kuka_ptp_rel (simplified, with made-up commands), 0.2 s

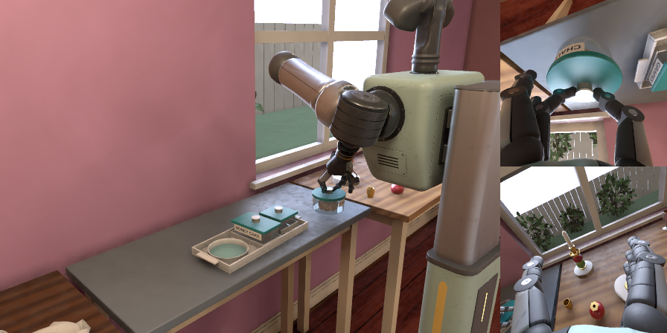R joints -35 4 83 136 -59 13 159, 317 -522 274, 100 -4 -7, -6 -95 -30, 126, tips 0 -75 145, 23 74 147, 0 74 147, -23 74 147. L joints 108 -10 -113 119 -69 -20 112, 397 -82 111, 42 -9 -90, 27 96 3, 22, tips 0 23 144, 23 -77 145, 0 -17 145, -23 -77 146. Torso joints 755. Base. Camera -482 1011 631, 74 -61 -30, -64 -77 -1

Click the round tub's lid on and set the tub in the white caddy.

R: PTP_REL {A1 -0.03, A2 0.02, A3 0.09, A4 0.11, A5 0.00, A6 0.02, A7 0.14}
L: PTP_REL {A1 3.19, A2 1.85, A3 2.86, A4 1.85, A5 -1.05, A6 3.49, A7 -0.76}
L: GRIP(7.3)
